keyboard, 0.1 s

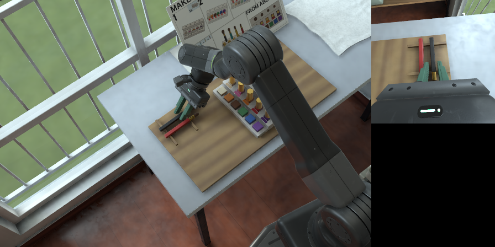R -139 1215 691, -49 79 -37, -60 0 80, 22. Base. Camera 1251, -9 88 47, 99 10 0

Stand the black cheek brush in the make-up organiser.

> x22
